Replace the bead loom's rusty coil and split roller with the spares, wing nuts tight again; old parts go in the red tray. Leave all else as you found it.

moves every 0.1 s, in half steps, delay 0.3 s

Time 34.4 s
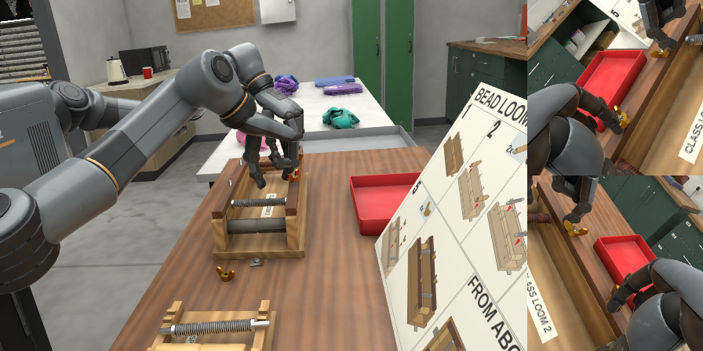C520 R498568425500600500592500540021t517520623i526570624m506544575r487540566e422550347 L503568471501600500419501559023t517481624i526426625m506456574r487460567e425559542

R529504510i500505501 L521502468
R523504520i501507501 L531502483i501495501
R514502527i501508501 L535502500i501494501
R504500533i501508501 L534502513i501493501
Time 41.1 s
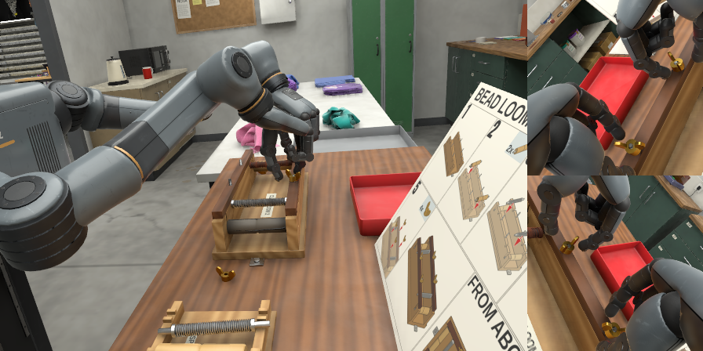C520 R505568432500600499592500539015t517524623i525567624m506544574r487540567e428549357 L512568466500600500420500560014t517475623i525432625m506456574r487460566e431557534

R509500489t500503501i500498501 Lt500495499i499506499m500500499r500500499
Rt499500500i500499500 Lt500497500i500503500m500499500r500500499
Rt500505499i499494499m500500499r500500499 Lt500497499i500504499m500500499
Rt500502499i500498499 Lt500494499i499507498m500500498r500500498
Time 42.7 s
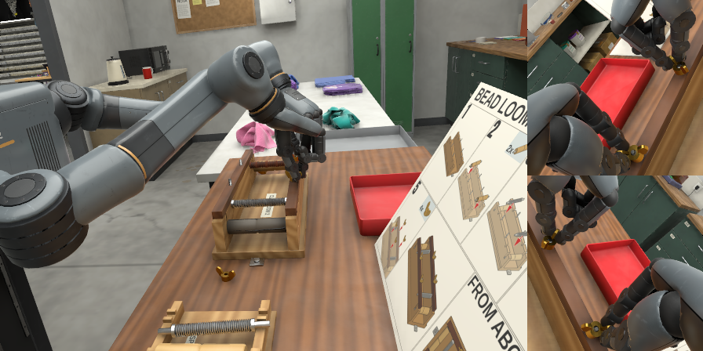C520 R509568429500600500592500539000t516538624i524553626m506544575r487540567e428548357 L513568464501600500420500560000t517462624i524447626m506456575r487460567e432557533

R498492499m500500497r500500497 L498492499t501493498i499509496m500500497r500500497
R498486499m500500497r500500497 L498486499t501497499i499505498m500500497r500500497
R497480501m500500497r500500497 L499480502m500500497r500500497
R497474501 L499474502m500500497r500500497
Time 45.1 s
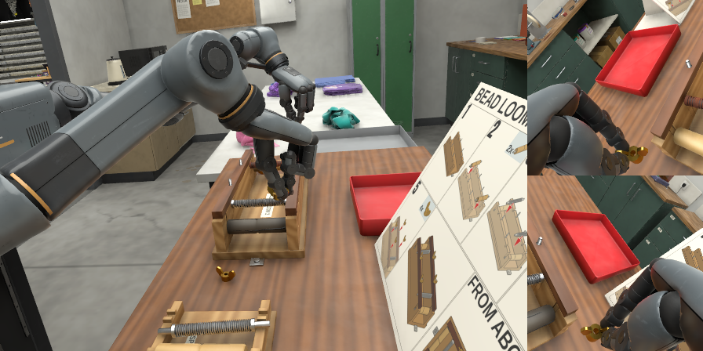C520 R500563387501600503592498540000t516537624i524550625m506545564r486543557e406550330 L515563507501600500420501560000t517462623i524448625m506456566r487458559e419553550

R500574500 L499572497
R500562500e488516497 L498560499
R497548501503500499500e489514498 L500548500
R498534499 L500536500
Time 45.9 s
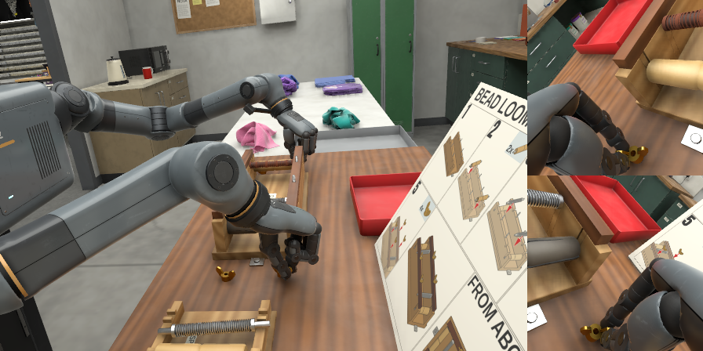C520 R500591384502600506592496539000t516537623i524550625m506545565r486543558e399560328 L515591511500600499420500560000t517462623i524448625m506456565r487458558e413563550

Rt500498500i500502501 L500502500t500502500i500498500
Rt500497500i500503501 Lt500503500i500497500
R500504500t501493500i501508500m500500502r500499501 Lt501507500i501492500m500500502r500501501
Rt501486500i501516500m500499505r500499504 Lt501512500i501486499m500501505r500501504
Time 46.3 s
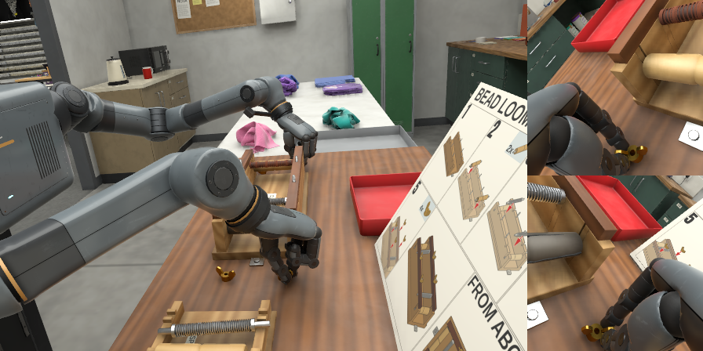C520 R500591384502600506592496539000t516536623i524551625m506545565r486543558e399560328 L515592511500600499420500560000t516464623i524447625m506456565r487458558e413563550

Rt501483500i501513499m500499507r500498506 Lt501513500i502486499m500501507r500502506
Rt501485500r500499505 Lt501510500i501492500m500500506r500501505
Rt501489500i500501499m500500504r500499504 Lt500507500i500499501m500499504r500501504
Ri500499500r500500503 Li500503501m500499503r500500503
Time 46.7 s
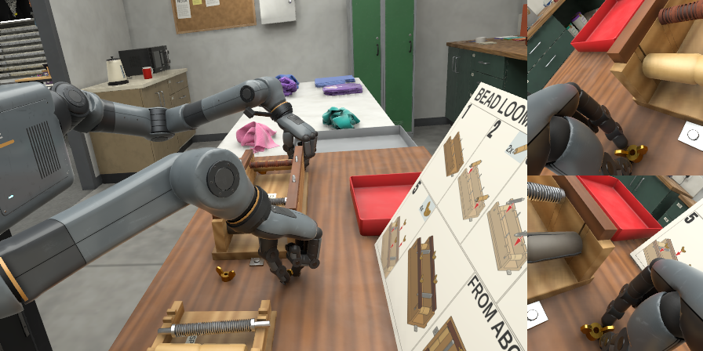C520 R500591384502600506592496539008t517529623i525563625m506544569r487541561e399560329 L515592511500600499420500560009t517472623i525436624m506457569r487459561e413563550

Rt500496501m500500502 Lt499499500i500500501
Rr500500501 Lt500495500i500502500m500500501
Rt499499501
Rt499500501 Lt500496501
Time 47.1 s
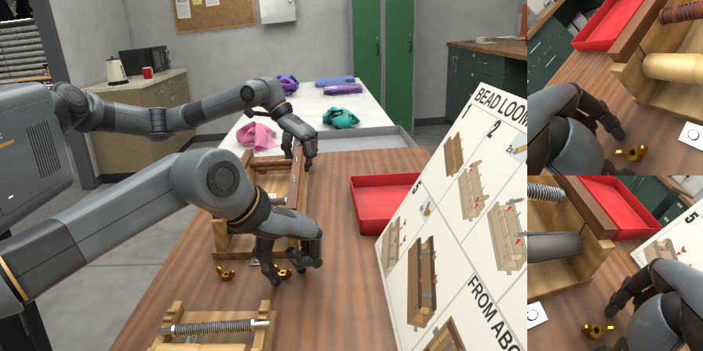C520 R500591384502600506592496539020t518518622i525566625m506544574r487540566e399560329 L515592511500600499420500560020t517481623i525433625m506456574r487460566e413563550

Rt499501501 Lt500496501
Rt499501501 Lt500497500i500506499m500500499
Rt499502500 Lt500491497i499510497m500500497r500500497
Rt499502500 Lt500499499i500499500m500500501r500500501
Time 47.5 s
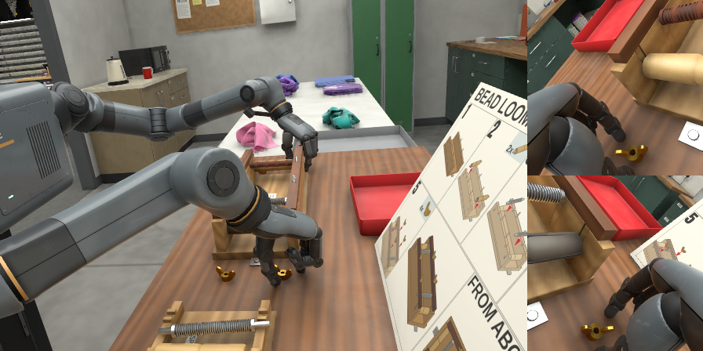C520 R500591384502600506592496539020t517519623i525565625m506544575r487540567e399560329 L515592511500600499420500560014t517476623i525433625m506456575r487460566e413563550

Rt499503500 Lm500500501r500500501
Rt499504500
hold
Rt499504499
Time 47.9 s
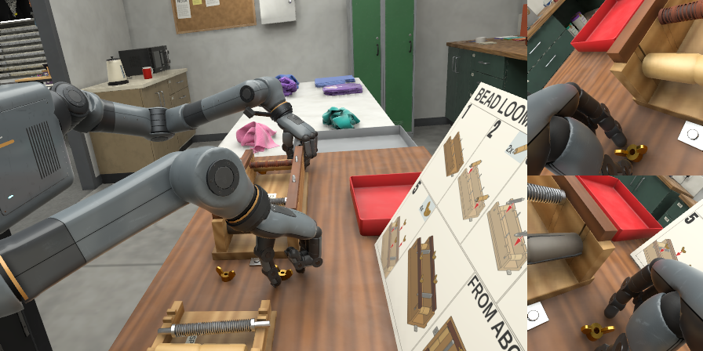C520 R500591384502600506592496539019t517520624i525565625m506544575r487540567e399560329 L515592511500600500420500560007t517470622i525438624m506456574r487460566e413563550

Rt499505499
Lt500500501
hold
Rt500503500
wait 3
L503502499
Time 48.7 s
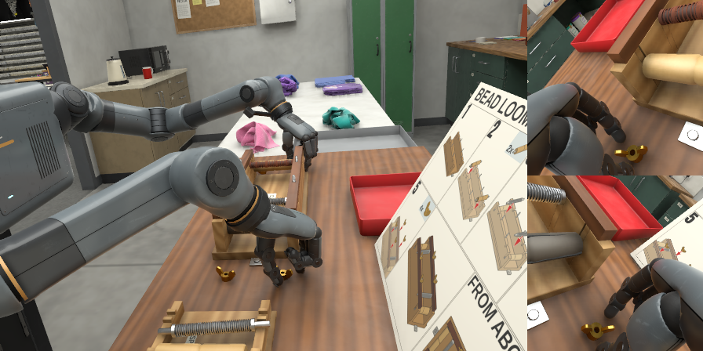C520 R500591384502600506592496539015t516524624i525565625m506544575r487540567e399560329 L515592511500600500420500560011t517473624i525435625m506456575r487460567e413563550

Rt501503499
L503504499
Lt499500499
hold
Rt500501500
R497490505499504502500t500495500i500505500 L497488498502496501500t500505500i501495500
R493464512499510506500t500494500 L491462492501488505500t500506500i501494500
R486436520497516510500t500495500 L481436484504482509500t500504500i500496500
R477420526495522513500t500500501 L473420479506478510500
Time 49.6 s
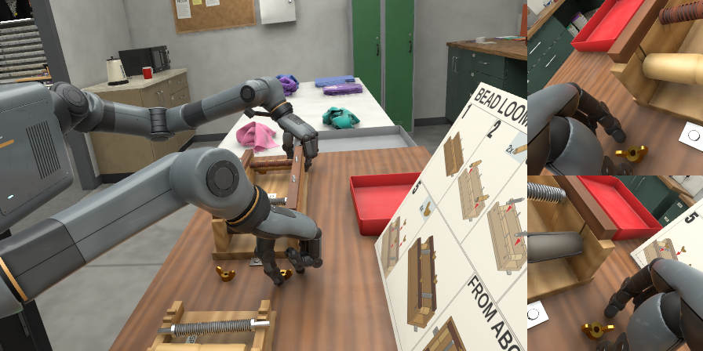C520 R500591384501600506592496539014t517525623i525566625m506544575r487540567e399560329 L515592511500600500420500560011t516473623i525434625m506456575r487460567e413563550

R470418535495526516500t500503500 L462420473506476513500
R462424547494526518500t500503500 L453428465505474515500
R455440557494526518500 L444444457506474513500e506470506
R447460566494526518500 L434460451506474513500
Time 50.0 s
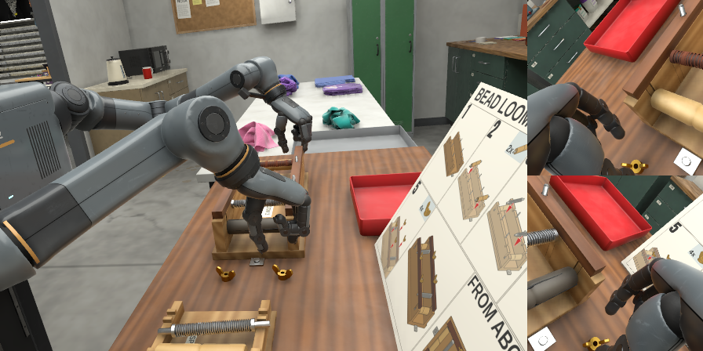C520 R496577389494600504597505525021t517520624i526570625m506544575r487540567e404555330 L510577507493600502412493547019t516478623i526429625m506456575r487460567e415559551

R442476570494524515500 L427476447505474515500
R443490569494522515500e536482533 L428490448505476515500
R450496561496522514500e530470525 L437498453505478512500
R459498550496518511500e522462518 L446502461504482509500e505494499
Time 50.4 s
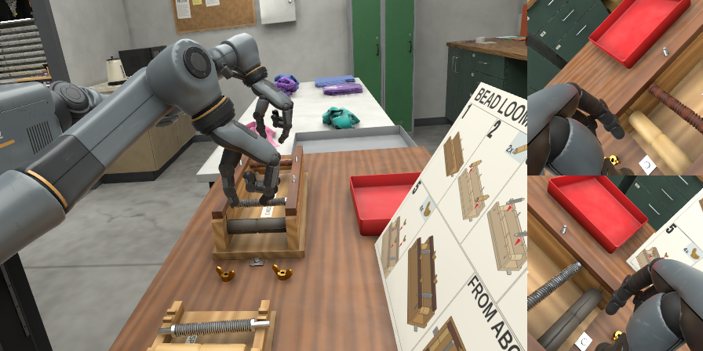C520 R484566402482598503598518505018t517522623i526570625m506544575r487540567e412549335 L496566497482598504406482528019t516478623i526429625m506456575r487460567e416552552

R471500534498512508500e516470512 L462502473502488508500e504486500
R486500515
L498500496
hold
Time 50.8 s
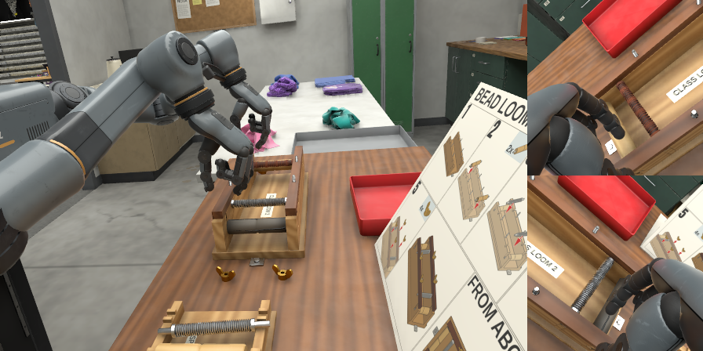C520 R473565415473596503596527489018t517522623i526570625m506544575r487540567e419542341 L482566487474596503404474511019t516478623i526429625m506456575r487460567e418550552

hold
hold
hold
L498500499
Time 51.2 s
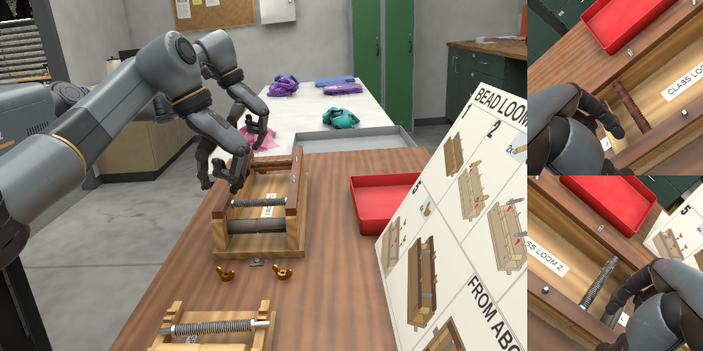C520 R473565415473596503596527489018t517522623i526570625m506544575r487540567e419542341 L482565487473596503404473511019t516478623i526429625m506456575r487460567e418550551

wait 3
R499518502i500499500e498490496 L498516499
R499536502t500505499i499495499m500500499r500500499e491490488 L499534497t501496500i500504500r500500499
R499538502t500501500i500498500m500500501r500500501e493496491 L499536497t501498500i500501500r500501500
R500530500t500502500i500498500m500499500r500499500e494508494 L499528497t501498500i500502500r500501500
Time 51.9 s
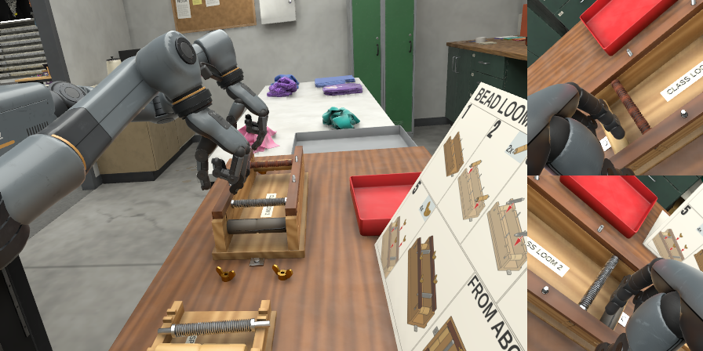C520 R473565415473596503596527489018t517522623i526570625m506544575r487540567e419542341 L482566486473596503404473512019t516478623i526429625m506456575r487460567e418550551

R500516500t501506499i500494499m500500498r500500498 L500516500t500493499i499507498m500500498r500500499
Rt500500501i500499500m500500499r500500499 Lt499500500i500501500m500500501r500499500
R497500501t500499501i500502501m500500501r500500501 Lt500496499i500504499m500500499r500499499
Rt500500501i500500501 Lt500501501i500499501m500500501r500500501
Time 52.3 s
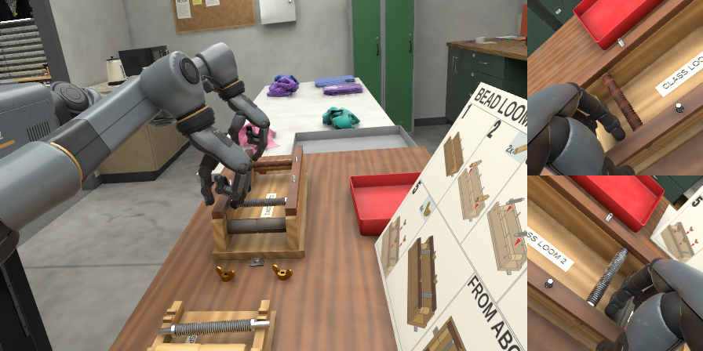C520 R473573415473596503595528489012t517526623i525566624m506543574r487540566e418542339 L482573486473596503405473512013t517474623i525434624m506456574r487460566e416553552

Rt500505500i500496500 Lt500498501i500502501
Rt500506500i500494500 Lt500498501i500502501
Rt500506500i500494500 Lt500496500i500504500
R500500500t500502499i500497499 Lt500495500i500506500
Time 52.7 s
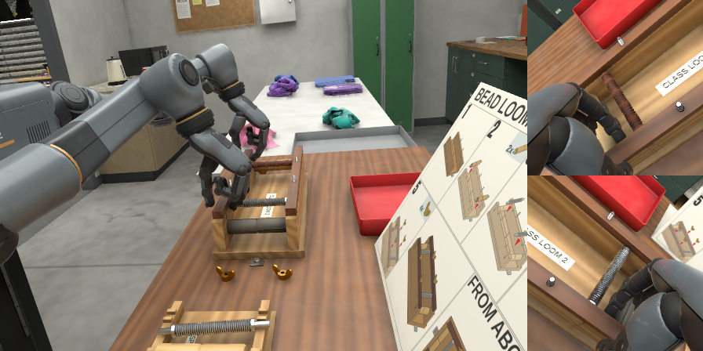C520 R473573415473596503596527489010t517528624i525564625m506543575r487540567e418542339 L482573486473596503404473512010t517473623i525435625m506456574r487460567e416553552

Rt500507498i499493497m500500498r500501498 Lt500498499i500503499
Rt501512496i499489495m500500497r500500497 L498500499t500494498i499507497m500500499r500500499
Rt501513496i499487495m500500497r500500497 Lt501489497i499512496m500500497r500500497
R500498500m500500497r500500497 L498498499t501488497i499513496
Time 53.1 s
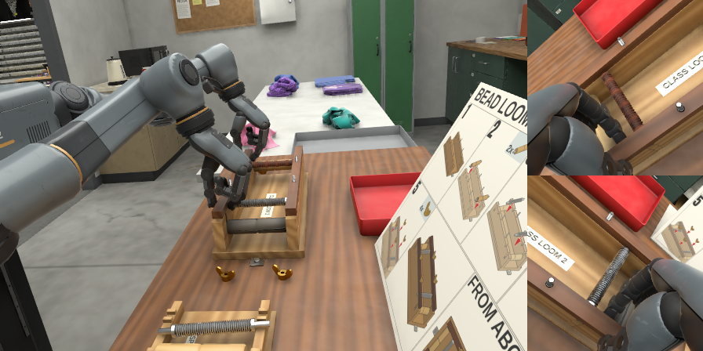C520 R473573415473596503596527489006t517530624i525562625m506543575r487540566e418542339 L482573486473596503404473511007t517470624i525437626m506456575r487460567e416553552

R500490500m500500497r500500497 L500490500m500500497r500500497
R498480499m500500497r500500497 L500482500i499514495m500500497r500500497
R498470499m500500497r500500497 L498472499m500500497r500500497
R500466500 L498466499m500500497r500500497
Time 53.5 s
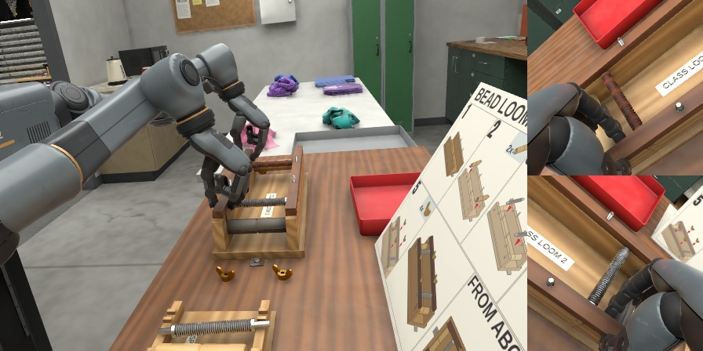C520 R473572415473596503595528489005t517532623i525562624m506544570r487540562e418542339 L482572486473596503404473511005t517468623i525438625m506456571r487460564e416552552

R499466502m500500497r500501497 L499464502e510470499
R499468502 L499468502i499513495m500500497r500499497e504462505
R500480500t502511497m500500497 L500480500e503472502
Rm500501498r500501499 Lm500500497r500499498
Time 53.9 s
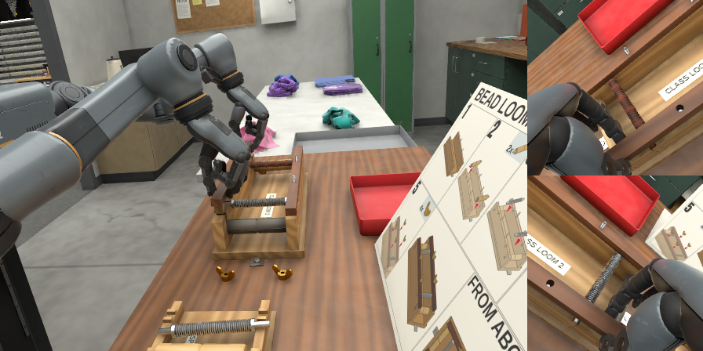C520 R473566415473596503595527489005t517532623i525562624m506544567r487541559e419539340 L482566486473596503404473511005t517468623i525438625m506456568r487460560e418549552

L500500500
R500498500
R495498501 L495500501t502489497m500499499r500499499
R475502504e491476488 L475502504
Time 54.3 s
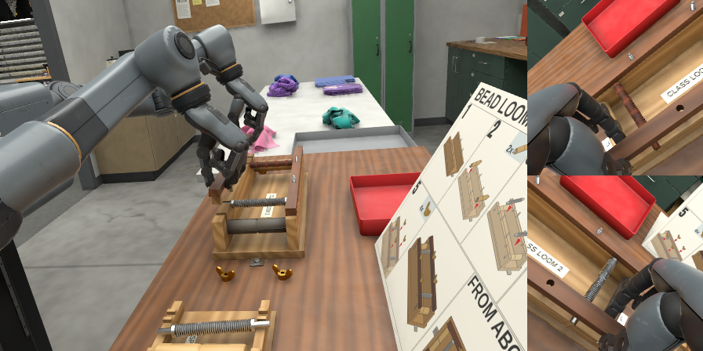C520 R473563415473596503595527489005t517532623i525562624m506544564r487542557e419538340 L482563486473596503404473511005t517468623i525439625m506456564r487459557e418545552

R453510505e481474477 L452510506
R438526507e480500479 L438526507
R435546508e478516478 L435544508
R450564505e481526482 L450562505501502503500
